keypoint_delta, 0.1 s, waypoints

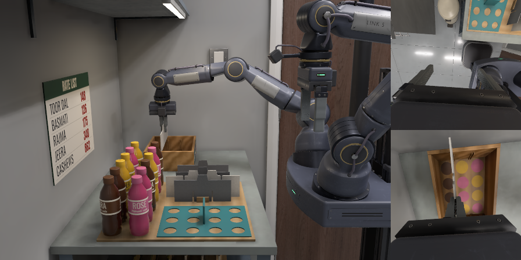R -143 360 1583, 1 99 17, 100 0 -3, 2. L 258 174 825, 0 100 0, 5 0 100, 110. Base. Camera 510, 0 23 97, 100 2 0

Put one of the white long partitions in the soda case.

R500503502505501497496501497 L500500500499500500499500500 B500500500
